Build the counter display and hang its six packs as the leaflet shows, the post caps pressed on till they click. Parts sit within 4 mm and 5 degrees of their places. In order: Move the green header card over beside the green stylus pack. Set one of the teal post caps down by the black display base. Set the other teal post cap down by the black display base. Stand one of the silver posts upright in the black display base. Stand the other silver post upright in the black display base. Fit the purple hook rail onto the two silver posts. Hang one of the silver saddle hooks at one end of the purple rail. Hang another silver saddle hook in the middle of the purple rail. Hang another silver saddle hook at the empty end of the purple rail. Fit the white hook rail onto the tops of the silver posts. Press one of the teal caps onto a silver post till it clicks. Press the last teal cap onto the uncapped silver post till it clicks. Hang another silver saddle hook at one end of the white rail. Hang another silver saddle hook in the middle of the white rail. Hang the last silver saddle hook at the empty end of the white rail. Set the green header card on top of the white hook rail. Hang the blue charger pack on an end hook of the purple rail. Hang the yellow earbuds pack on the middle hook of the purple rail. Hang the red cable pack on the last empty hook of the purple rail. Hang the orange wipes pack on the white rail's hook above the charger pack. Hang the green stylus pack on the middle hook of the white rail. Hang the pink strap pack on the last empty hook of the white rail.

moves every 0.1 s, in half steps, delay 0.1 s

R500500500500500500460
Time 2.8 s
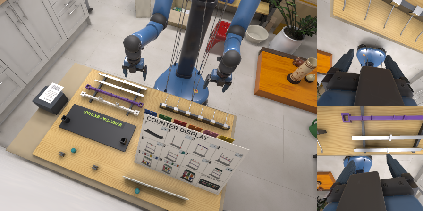C562 R478698401500600500401500517094e509662471 L586698385500600500401500517094e616663455

R503496497498498501460 L506494500498500501500
R508492491497494499460 L516486499492500501500
R514484478494486500460 L537472496484500501500
R522474465489480499466 L559456495476500504500
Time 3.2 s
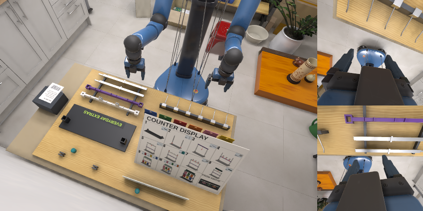C562 R479697399500600498401501513063e509662471 L589696384500600496401500517094e617664456

R530468456487474498500 L574446494468500506500
R534464451485470499500 L582438492464500506500
R533462449483468499500 L586434492463500504500
R533462449483468499500 L586434492463500504500
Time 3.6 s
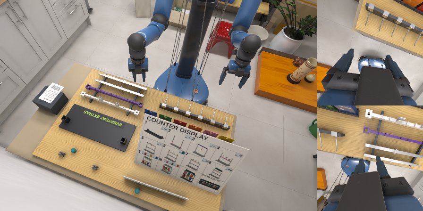C562 R485690389502599488400501492036e510660467 L606683382495596471401500517094e625668464

R533462447483468499500 L583434491463500504500
R533462447483468499500 L583434491464500506500
R535462448482470498500 L584434493464500506500
R535462448484470497500 L584432493463498504500
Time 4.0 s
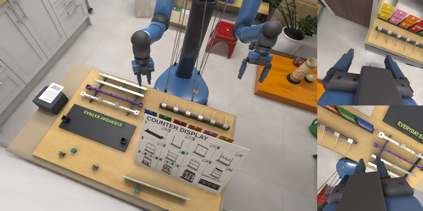C562 R492682377507597476405499468036e511657462 L624669380490584446401499517094e631671472

R535462448485468499500 L584430493463498504500
R536462450483468499500 L584430493463500504500
R534462451483468499500 L582434493464500506500
R535460448483468499500 L577438495466500505500
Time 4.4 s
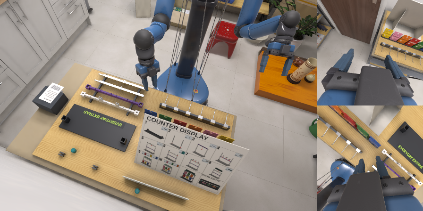C562 R500674366514593467416494446036e511652456 L643653378487565425401500517094e636672477

R536460450482470498500 L560450497473498503500
R536462450482470498500 L539466497482498502500
R534462451485468499500 L520482497
R534460451485468499500
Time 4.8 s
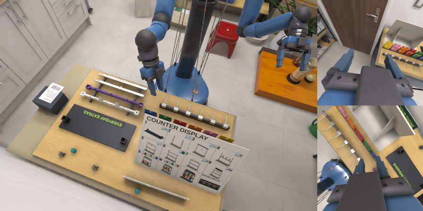C562 R508665354524589460431487429036e511647449 L655644377486550415401500516094e640672478

R536462450483468499500 L500498500500500500500
R536462450483468499500
R537460452482470498500
R535460452482470498500
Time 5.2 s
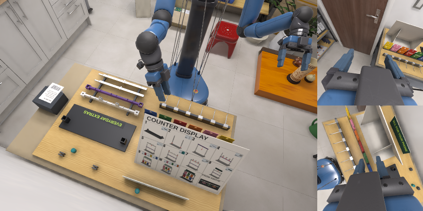C562 R516657343535583457450477416036e511638442 L655643377486550415401500516094e640671478

R533462455485470499500
R530464458485472501500
R525472468487480500500
R516482480493486498500
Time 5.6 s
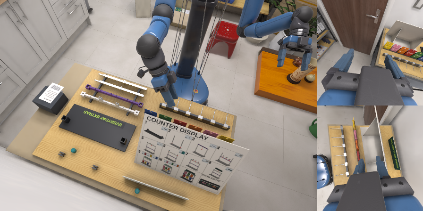C562 R523649333545578457469468410036e511627434 L655643377486550415401500516094e640671478

R507490489496492499500
hold
R501500502
hold
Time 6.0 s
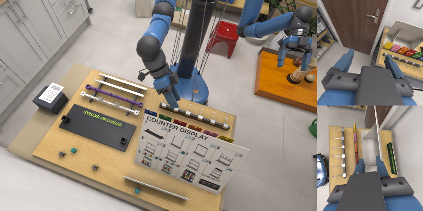C562 R524647331547577457474465410036e511623432 L655643377486550415401500516094e640671478

L500500500
B501499500
B504498500
B508496500
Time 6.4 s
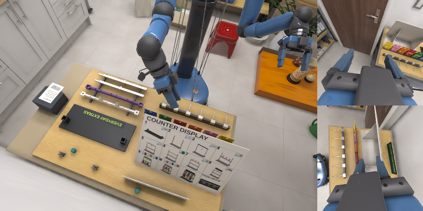C562 R524647331547577457474465410036e511623432 L655643377486550415401500516094e640671478

B512494500
B515492500
B518490499
B521489499
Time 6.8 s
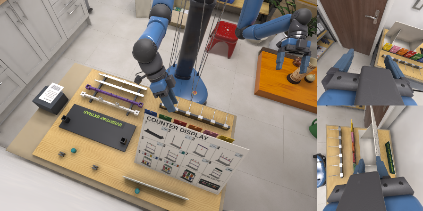C562 R521647326547577456474465410036e508623428 L651643372486550415401500516094e637671473

B524487499
B527486500
B529485500
B531484499
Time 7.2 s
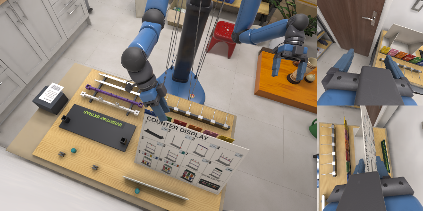C562 R512647316547577456473465410036e500623418 L643643362486550415401500517094e629671464

B532483499
B533483499
B533483499
B533482499
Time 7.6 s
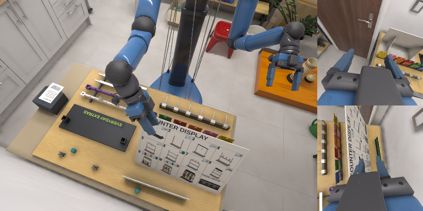C562 R502647303547577456473465410036e491623406 L633644348485550415401500517094e620671451

B533482500
B532483500
B531484499
B529485499
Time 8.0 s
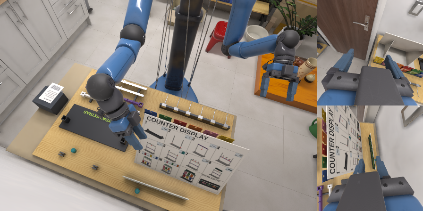C562 R491647290547577456473465410036e480623393 L622643335485550415401500517094e609671438

B527486499
B525487499
B522488499
B519490500
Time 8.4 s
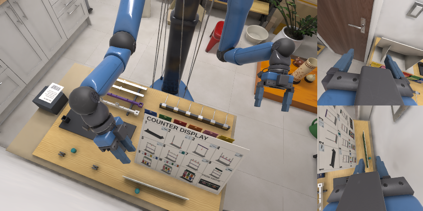C562 R483647279547577456473465410036e472623382 L614644325485550415402500517094e601671427

B515492500
B512494500
B509495500
B505497500
